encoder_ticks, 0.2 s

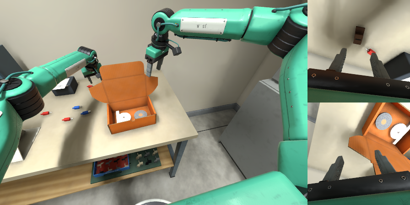R joints 118 33 -109 90 -69 76 -168, 656 -146 233, 15 13 -98, -65 76 0, 71. L joints 92 9 -102 33 -94 69 -137, 894 188 79, 36 11 -93, -28 96 0, 54. Torso joints 482. Base. Camera 136 -20 527, 71 -17 -69, -23 -97 0
3389,2427,810,3070,1259,2914,134,71,3096,2149,885,2420,981,2830,489,54,482,0,0,2048

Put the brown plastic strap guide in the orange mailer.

3389,2428,811,3070,1259,2914,135,71,3058,2134,882,2392,975,2795,475,54,482,0,0,2048
